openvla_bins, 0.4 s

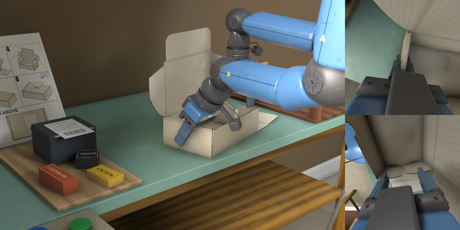R 182 -43 1345, 1 95 32, -79 -19 58, 81. L 26 61 1199, -44 70 56, 61 -22 76, 13. Base. Camera 466, 0 -95 -32

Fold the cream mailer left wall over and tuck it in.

128 128 128 128 128 128 221 131 140 128 126 129 126 76 128 128 128
